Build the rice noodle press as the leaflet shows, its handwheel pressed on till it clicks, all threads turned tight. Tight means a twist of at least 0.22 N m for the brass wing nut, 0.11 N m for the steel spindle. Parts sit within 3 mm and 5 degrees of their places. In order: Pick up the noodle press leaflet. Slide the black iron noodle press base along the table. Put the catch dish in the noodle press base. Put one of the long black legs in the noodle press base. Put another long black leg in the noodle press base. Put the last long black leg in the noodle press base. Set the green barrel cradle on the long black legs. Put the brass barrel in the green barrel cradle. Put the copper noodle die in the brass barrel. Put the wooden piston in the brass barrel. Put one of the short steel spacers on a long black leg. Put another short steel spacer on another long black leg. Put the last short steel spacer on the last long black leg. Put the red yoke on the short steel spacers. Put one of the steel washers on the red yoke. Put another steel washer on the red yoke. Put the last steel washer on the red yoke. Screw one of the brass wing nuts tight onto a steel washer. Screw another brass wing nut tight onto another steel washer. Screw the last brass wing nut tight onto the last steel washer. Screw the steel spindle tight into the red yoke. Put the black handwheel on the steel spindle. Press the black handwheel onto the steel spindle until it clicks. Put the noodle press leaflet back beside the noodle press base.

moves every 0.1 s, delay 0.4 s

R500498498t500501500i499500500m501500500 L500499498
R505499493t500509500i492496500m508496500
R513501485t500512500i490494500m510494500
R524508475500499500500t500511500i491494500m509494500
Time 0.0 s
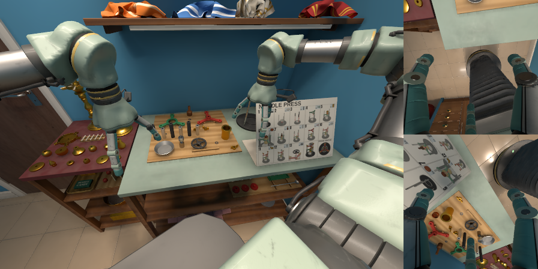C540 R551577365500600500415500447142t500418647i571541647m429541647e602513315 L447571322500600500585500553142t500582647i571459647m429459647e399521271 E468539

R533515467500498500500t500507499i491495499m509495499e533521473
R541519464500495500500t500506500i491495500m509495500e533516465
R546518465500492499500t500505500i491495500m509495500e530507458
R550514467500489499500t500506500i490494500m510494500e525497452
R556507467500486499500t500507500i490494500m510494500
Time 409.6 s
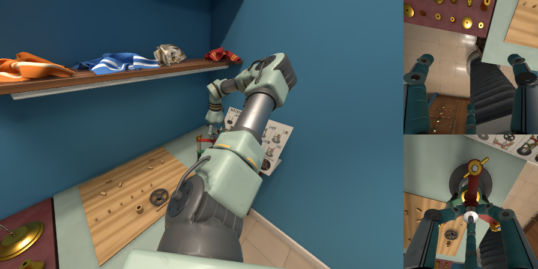C532 R516600407500600500542500409024t500480646i518509646m483511646e547517348 L393577245500600500511500599142t500582647i571459647m429459647e403525175 E416532

R501498499500547500500
R501498499500537500500
R501498499501533500500t500509496i486495494m513490493
R501498499501531500500t500511495i483493492m515488491
R501498499500530500500t500513494i481492490m517487490
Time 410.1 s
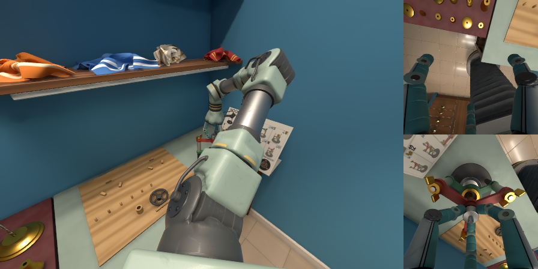C532 R515601407500600500449500414024t500480646i518509645m483511646e545514348 L393577245500600500511500599142t500582647i571459647m429459647e403525175 E416532

R501498499500529500500t500515493i479491489m519486488
R500498500500529500500t500510496i486495493m513490493
R500498499500530500500t500510495i484494492m514489492e497499501
R501498500500530500500t500512494i482493491m516488490
R501498500500530501500t500514493i480492489m518487489
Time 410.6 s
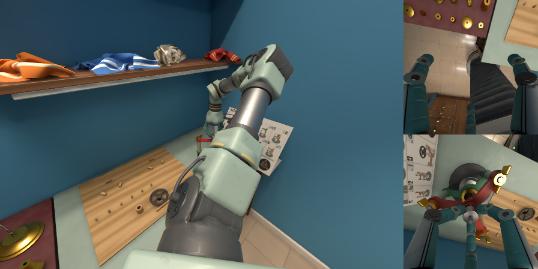C532 R516601407500600500415500448024t500480646i517510646m483511646e543512348 L393577245500600500511500599142t500582647i571459647m429459647e403525175 E416532

R501498500501529500500t500515493i479491489m519486488
R501498499501529500500
R501498499501529500500
R501497500500530500500
R501497500500530500500
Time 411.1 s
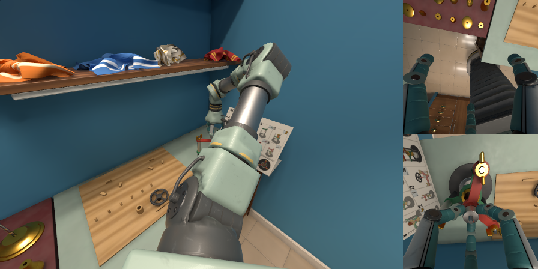C532 R516601407500600499401500484024t500480646i517510646m483510646e541511348 L393577245500600500511500599142t500582647i571459647m429459647e403525176 E416532

R501497500500530500500
R501497499501530500500
R501497499501530500500e495498501
R501497499500530500500
R501497500500529500500
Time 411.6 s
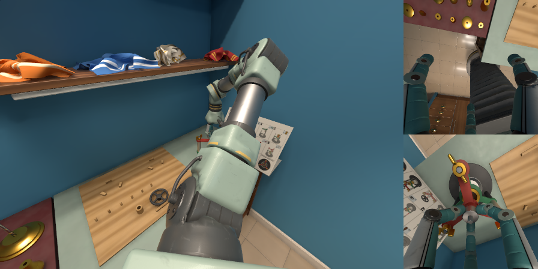C532 R515601407500600500405500531024t500480646i517509646m483510646e539509348 L393577245500600500511500599142t500582647i571459647m429459647e403525175 E416532

R501497500500529500500
R501497499501529500500t500510496i486495494m513491493
R501497499501530500500t500512494i484494492m515489491
R502497499501530500500t500514494i482493491m517488490
R502497499500528500500t500513494i484494492m515489491
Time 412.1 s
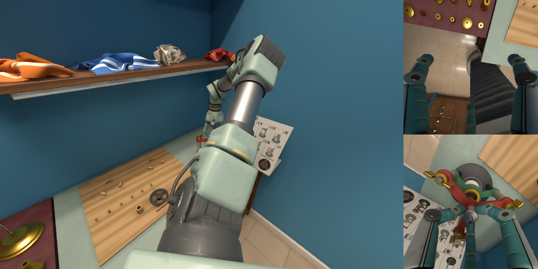C532 R515601407500600499427501568024t500480646i517509645m483510646e536508348 L393577245500600500511500599142t500582647i571459647m429459647e403525175 E416532

R501497499500520500500t500511495i486495493m513490493
R501497499t500512495i484494492m515489492
Rt500514494i481493491m517487490
Rt500516492i479492489m519486488
Rm518486488
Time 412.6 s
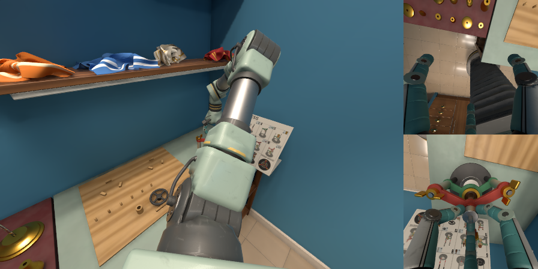C532 R516601407500600500462500592024t500479646i517509646m483510646e533505348 L393577245500600500511500599142t500582647i571459647m429459647e403525175 E416532

hold
Ri479493489
R501497499500498501500t500508497i489496495m509493495
R501497499500493501500t500499500i500499500m501500500
R501497499500481500500t500498500i501501500m499501500
R501498499501463500500t500498500i502501500m498501500e510508501
R501498498501448500500t500498500i502501500m498502500
R501499498500440500500
R501499498500438500500i502501500m497502500
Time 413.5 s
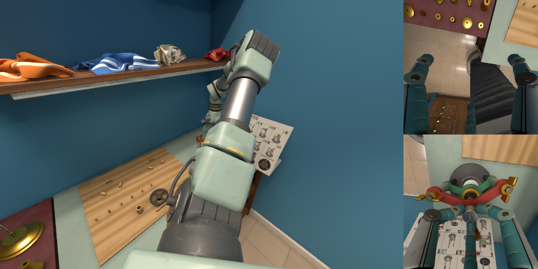C532 R516601407500600500464500593026t500478646i518509646m482510646e532505348 L393577245500600500511500599142t500582647i571459647m429459647e403525175 E416532

R501499499500437500500t500499500i502502500e512512503
R500499499500437500500t500499500
R501498499500437500500t500499500i501502500
R501499499500437500500m499500500
R501499498500437500500
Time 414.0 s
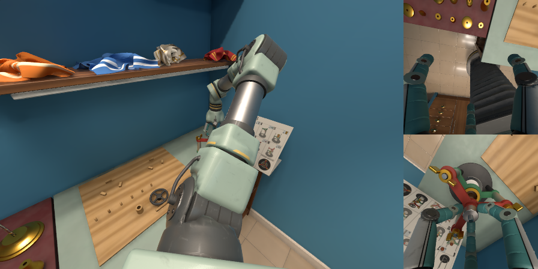C532 R516600407500600500413500550032t500475646i521511646m479513647e537508348 L393577245500600500511500599142t500582647i571459647m429459647e403525175 E416532

R500499499500443500500e507510502
R500498498500453500500
R501498499500468500500
R501498499500483500500
hold
